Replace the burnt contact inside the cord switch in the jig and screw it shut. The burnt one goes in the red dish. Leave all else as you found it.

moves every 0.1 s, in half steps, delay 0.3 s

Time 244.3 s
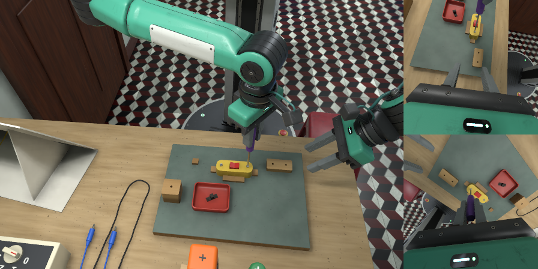C550 R521633360500600500421500439016e443572410 L554646358434575508511500599046e661585411

R498500504500618500500
R498498504500616500500
R498500504502616498500
R498500504502618500500
R500498506500618500500
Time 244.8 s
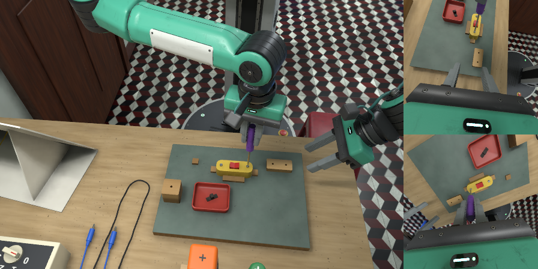C550 R521633360500600500406500535016e443577411 L554646358434575508511500599046e661584411

R500498506500604500500
R500492504502532498500
R500486502502452498500
R498488502500406500500
R498494504500388500500
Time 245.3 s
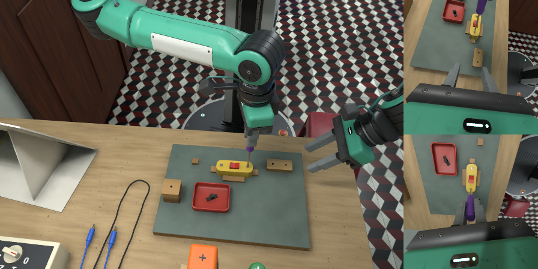C550 R520633360500600499489501599016e444581413 L554646358434574508511500599046e661585411

R498496504500384500500
R498498502498384498500
R498498504498382498500
R498498504500382500500
R500498504500382500500
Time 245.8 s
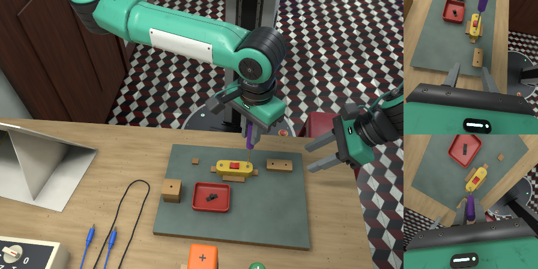C550 R521631360500600501426499568016e443576411 L554646358434575508511500599046e661584411

R500498502500382498500
R500498502500382498500
R498498504500382500500
R498498504498382500500
R500498504500382498500e504498498
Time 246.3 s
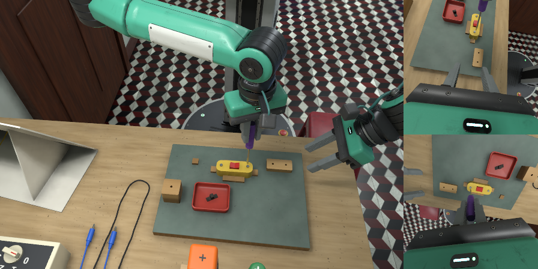C550 R521631360500600500407500463016e443572410 L554646358434574508511500599046e661584411

R500500504500382498500
R500500504500390500500
R498498504500432500500
R498498504500476500500
R498498502
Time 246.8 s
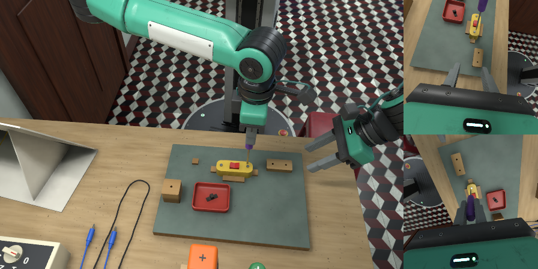C550 R521631361500600500482500402016e442570410 L554646358434574508511500599046e661585411

hold
hold
R500500502500506500500
R502502500500512500500
R502502500
